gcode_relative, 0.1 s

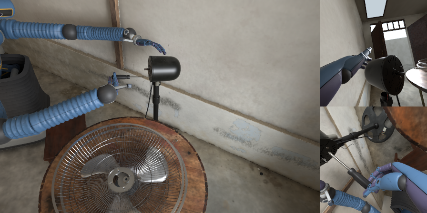R 836 -526 843, 22 97 7, -3 8 -100, 22, tips 16 24 145, 24 60 142, 6 61 142, -10 47 136. L 1061 -398 834, 5 -83 -55, -71 36 -61, 5, tips 62 -120 84, 26 -137 132, -5 -143 138, -21 -132 135. Camera 765 -1476 1616, 23 65 -73, 96 -29 5

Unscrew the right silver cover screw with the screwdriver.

T1 G91 G1 X-0.6 Y0.2 Z0.7 A0.0 B0.0 C0.0 S7.3
T2 G91 G1 X-0.7 Y0.2 Z0.9 A0.0 B0.0 C0.0 S5.1
